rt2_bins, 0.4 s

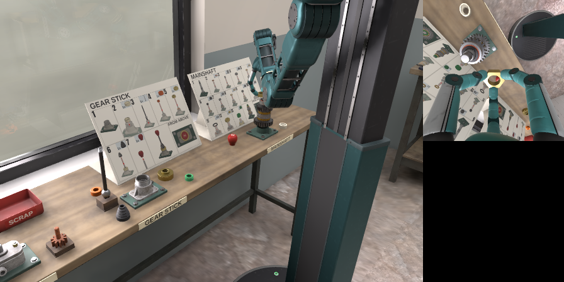R -98 -459 219, 0 0 -100, 70 71 0, 30, tips 0 -22 152, 21 12 152, -21 12 152. Base. Camera 720 752 739, -39 -80 -46, -90 43 2

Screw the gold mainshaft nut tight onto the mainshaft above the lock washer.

0 94 99 133 128 129 141 228 128 128 128 128 128 128 128 128 128 128 128 128
